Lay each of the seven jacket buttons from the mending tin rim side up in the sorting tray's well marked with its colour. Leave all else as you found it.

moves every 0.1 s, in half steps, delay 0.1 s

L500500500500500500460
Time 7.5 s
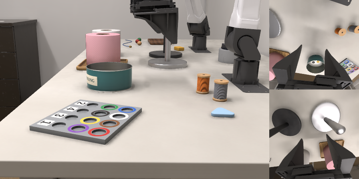C516 R521520510504600499503499400075 L523520438505600502504502400075

L487502494500492502460
L466506485499478504460
L434514479497466504477
L405520473497462506500
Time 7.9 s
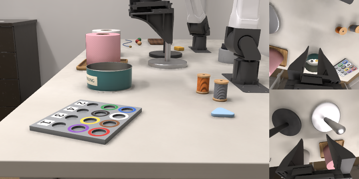C516 R521520510504600499503499400075 L519521437504600502512502401027

L387526469497462506500
L383530466499464504500
L395530470499464504500
L414526479497464504500
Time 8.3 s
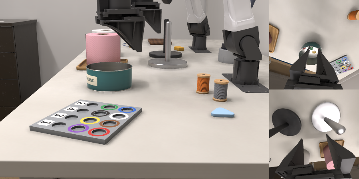C516 R521520510504600499503499400075 L496527430500600501538501407027

L439518486498472502500
L465512493
L484506498500498498500
hold
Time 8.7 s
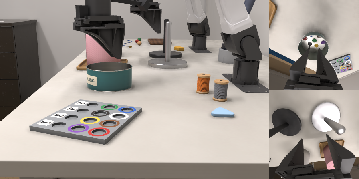C516 R521520510504600499503499400075 L488530429500600499548500412027

hold
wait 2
L500524498498502500500
L502550500
L504572499498504500500
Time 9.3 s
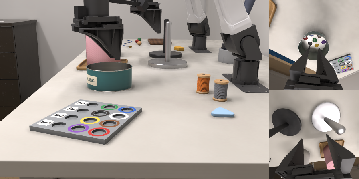C516 R521520510504600499503499400075 L488532429500600499548499412027

L504578499
L502566498
L500546500
L500528500
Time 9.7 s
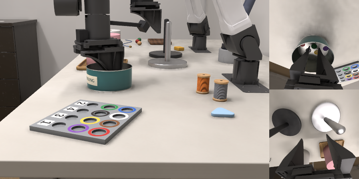C516 R521520510504600499503499400075 L488544428500600499547499412027

L502516500
hold
L502510500500502500497
hold
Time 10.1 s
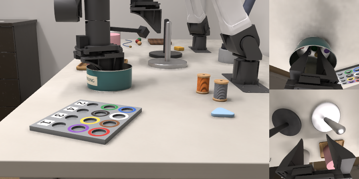C516 R521520510504600499503499400075 L488546429499600499547499412027

L500510498498502498497
hold
L500510500500502500497
hold
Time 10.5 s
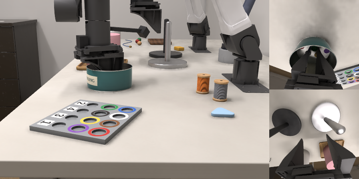C516 R521520510504600499503499400075 L488546429500600499546500411020

L500510498498500500497
hold
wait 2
L498486498
L499462496
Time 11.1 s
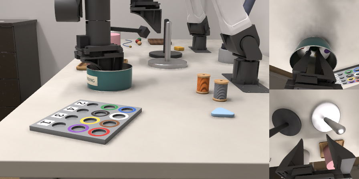C516 R521520510504600499503499400075 L488546429499600499546500411019

L499430496
L500414488
L500424454496504503500
L499450415493508507500
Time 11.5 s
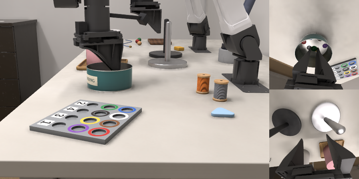C516 R521520510504600499503499400075 L488534428500600499546499411019

L498478391493510509500
L499496383495512509500
L502504381495512507500
L504510379493512507500
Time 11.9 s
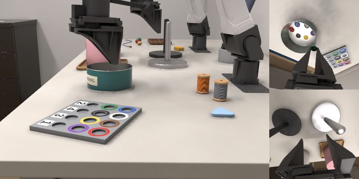C516 R521520510504600499503499400075 L488530411494600497541500409019

L501518383493512507500
L498528391495512507500
L499540415497512508500
L499544443497510508500
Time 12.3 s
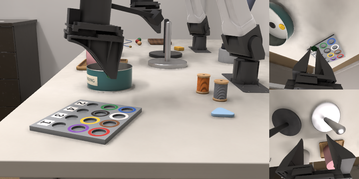C516 R521520510504600499503499400075 L488534390488599495534500406019

L500538470497508506500
L500526486
L499516494
hold
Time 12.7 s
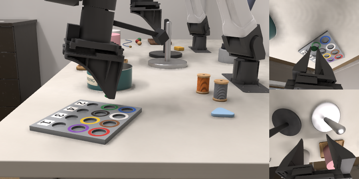C516 R521520510504600499503499400075 L488540382483598495529500404019

L500504500
hold
hold
hold
L501508494
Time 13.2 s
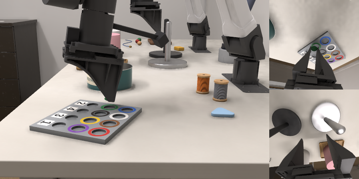C516 R521520510504600499503499400075 L488541382484598495529500404019

L503512490
L505514491
L503510494
L500508498
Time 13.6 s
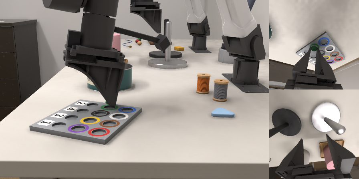C516 R521520510504600499503499400075 L489543381483598495529500404019

L500504500500500502509
hold
hold
hold
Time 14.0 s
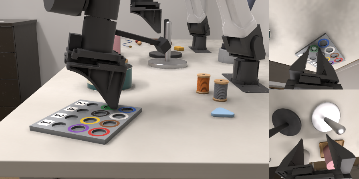C516 R521520510504600499503499400075 L489544381483598495529500404028

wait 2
L494482513501504496500
L492462529503508490500
L491434555504508486500
L493420586504508484500
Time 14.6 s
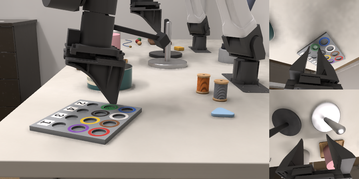C516 R521520510504600499503499400075 L488541383485599496527500404028

L495436616504508482500
L496466635504510482500
L497496643504512482500
L497510643504512482500
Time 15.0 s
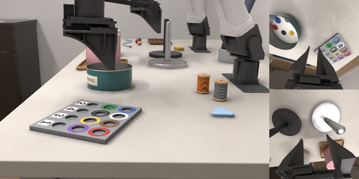C516 R521520510504600499503499400075 L487529402497600499521500402028

L498516619504512482500
L499520587502510482500
L499514550
L498508528501502496500
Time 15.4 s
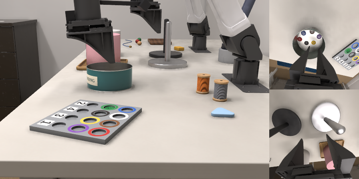C516 R521520510504600499503499400075 L486531424507600501513500401028

L498504512
hold
hold
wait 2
L514516500500500500500
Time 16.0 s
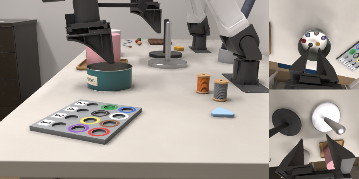C516 R521520510504600499503499400075 L486532427509600500512499401028

L528532500
L542546500
L547556498
L534554498
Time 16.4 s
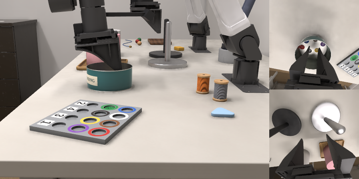C516 R521520510504600499503499400075 L493540428510600501512499401028

L518544498500502500500
L506528499
L500516500
hold
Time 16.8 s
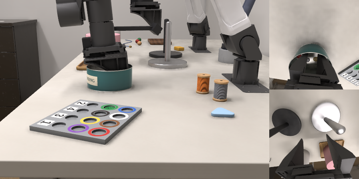C516 R521520510504600499503499400075 L495546428509600501511500401028

L500506498
L500506498500500500497
hold
L500506500500500498497
hold
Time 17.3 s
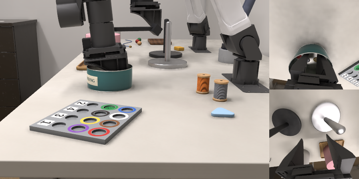C516 R521520510504600499503499400075 L495546428509600501511500401025

L498506498500500500497
hold
L498506500500500500497
hold
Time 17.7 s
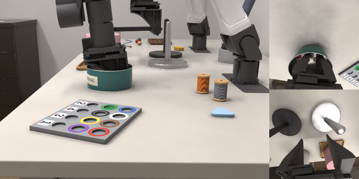C516 R521520510504600499503499400075 L495546428510600501512500401020

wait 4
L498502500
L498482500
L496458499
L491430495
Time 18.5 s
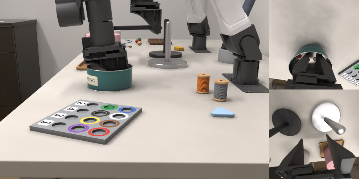C516 R521520510504600499503499400075 L495544428510599501512500401019

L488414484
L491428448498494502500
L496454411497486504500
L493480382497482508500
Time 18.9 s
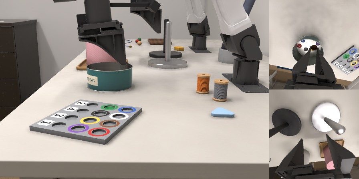C516 R521520510504600499503499400075 L493530419508600501516500401019

L491498366497480510500
L496508364497480510500
L500512363497480508500
L501506367499482506500
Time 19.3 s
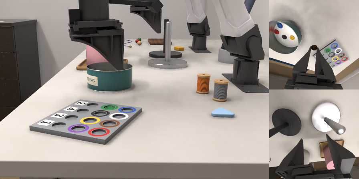C516 R521520510504600499503499400075 L492531395502600500529500404019

L503504367499480506500
L501514369497480506500
L498530377497480508500
L500542405497478508500
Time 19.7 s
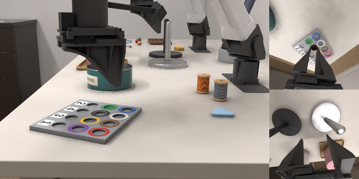C516 R521520510504600499503499400075 L491533373497600498540500408019

L502544438499478508500
L498534467
L494524483500496502500
L495512491
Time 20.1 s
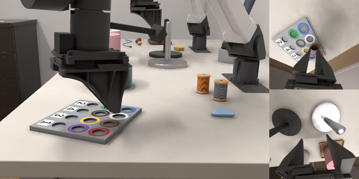C516 R521520510504600499503499400075 L491540362494600497550500413019

L497506496
hold
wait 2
L496506497498502500500
L493512493
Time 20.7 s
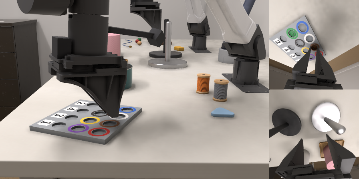C516 R521520510504600499503499400075 L490541362494600497550500413019

L493514491498502500500
L493512493
L495510495
L495510495
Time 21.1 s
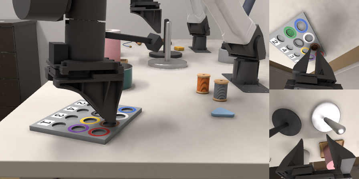C516 R521520510504600499503499400075 L489544361493600496549500413019

hold
L498504498498500500509
hold
hold
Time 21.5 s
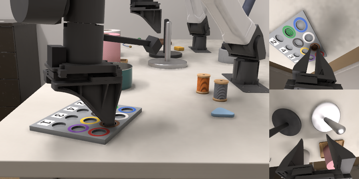C516 R521520510504600499503499400075 L489544360494600495549499413028

hold
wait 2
L500482514502496498500
L500458532503490496500
L496436558504484497500
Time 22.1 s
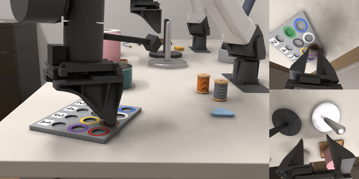C516 R521520510504600499503499400075 L489543362495600496550499414028

L494426580504482497500
L493436600504480497500
L493450616506480497500
L493474626506480497500
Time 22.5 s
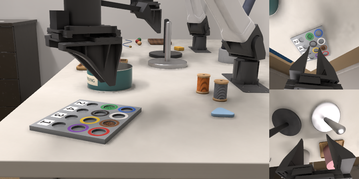C516 R521520510504600499503499400075 L488530377499600498560499420028

L493492628508482499500
L495502630508482499500
L494504634508482499500
L496508635508480499500
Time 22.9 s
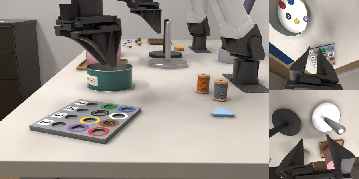C516 R521520510504600499503499400075 L487528404503600502570499428028

L495512626508482499500
L496516608508482497500
L495516584508482497500
L497512552506486499500
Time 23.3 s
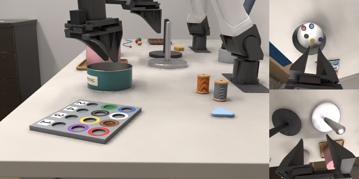C516 R521520510504600499503499400075 L486531423505600505577499436028

L498506528
L498502512
hold
hold
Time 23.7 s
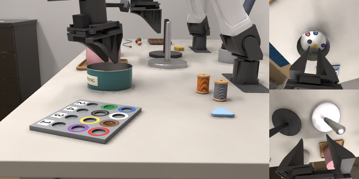C516 R521520510504600499503499400075 L486532427506600507580499440028

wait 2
L506512517
L516528530502500502500
L525550542
L527562542
L518558529502500500500
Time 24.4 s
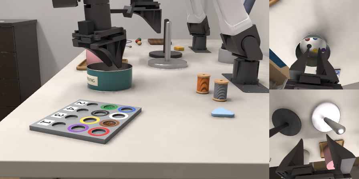C516 R521520510504600499503499400075 L489539432505600507580500440028

L506542515
L499526506
L500516502
hold
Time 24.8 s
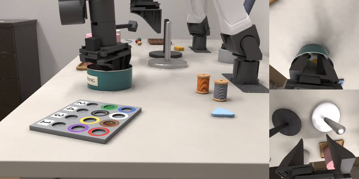C516 R521520510504600499503499400075 L491546435505600507579500439028

hold
L500504502500498498497
hold
L500504500500498500497
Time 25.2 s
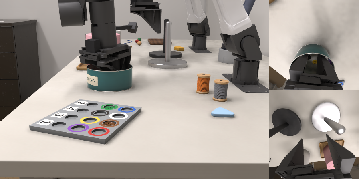C516 R521520510504600499503499400075 L491546435505600507579500439026

hold
L500504502500498500497
hold
L498504500500500500497
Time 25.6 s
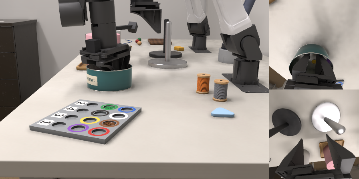C516 R521520510504600499503499400075 L491546435506600507580500440020

hold
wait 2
L498484498
L497460494
L495432489
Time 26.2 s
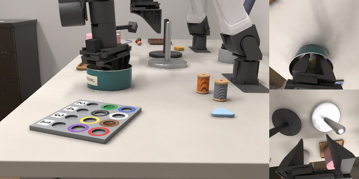C516 R521520510504600499503499400075 L491545435506600507580499440019

L495418477
L500432439496494501500
L507458398492486503500
L513486373489480505500
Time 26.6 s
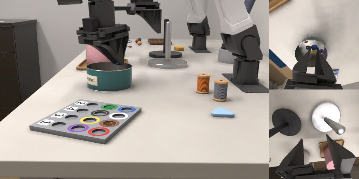C516 R521520510504600499503499400075 L490532428505600506581500442019

L514502363489478507500
L517510355489478505500
L519516355489478505500
L523522358490478503500
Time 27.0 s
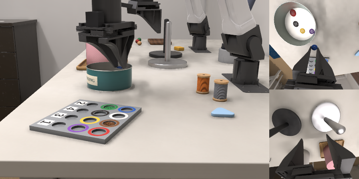C516 R521520510504600499503499400075 L493532402500600501589500454019

L526530366490478503500
L520538398490478503500
L513542431492478503500
L505534462494486501500
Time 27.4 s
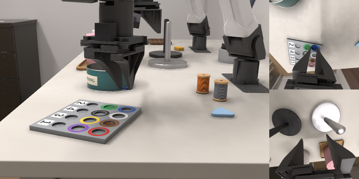C516 R521520510504600499503499400075 L497538382498600495594500466019

L503524480
L501514492
hold
hold
